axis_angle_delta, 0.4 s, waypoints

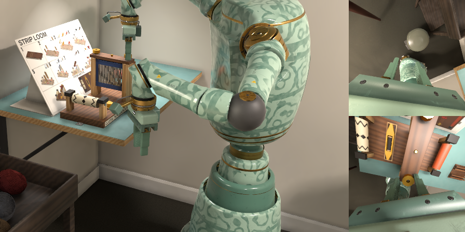R 428 -251 211, 0 0 -100, -6 -100 0, 37. L 431 325 124, 0 0 -100, 26 -97 0, 43. Base. Camera 568 1489 741, -17 -90 -40, -98 16 7

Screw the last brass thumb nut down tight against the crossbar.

right position: 0.0 0.0 -0.1; rotation: 0.00 0.00 1.00 51.2
left position: 0.0 0.0 0.0; rotation: 0.42 0.68 -0.60 0.6
base: 0.0 0.0 0.0
